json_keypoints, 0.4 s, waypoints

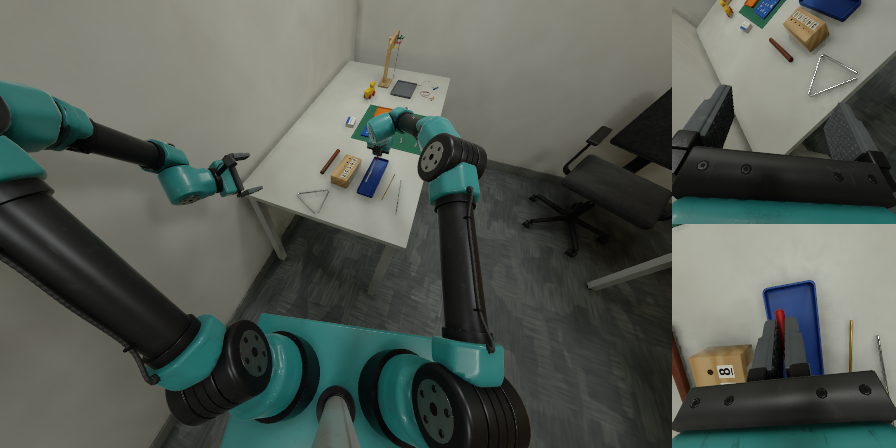R 877 -75 99, 46 -13 -88, -28 -96 -1, 7. L 518 342 253, 74 -55 -38, -64 -42 -64, 94. Camera 40 9 748, 55 7 -83, 13 -99 0
{"right": {"points": [820.9, -60.3, 204.1, 880.4, -62.5, 99.1, 872.9, -88.2, 98.8]}, "left": {"points": [429.6, 408.6, 299.1, 481.8, 318.3, 216.8, 555.1, 365.8, 290.0]}}

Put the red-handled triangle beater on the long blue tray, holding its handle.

{"right": {"points": [829.6, -67.1, 155.7, 881.3, -72.1, 47.1, 875.6, -91.2, 47.1]}, "left": {"points": [429.6, 408.6, 299.1, 481.8, 318.3, 216.8, 555.0, 365.8, 290.1]}}
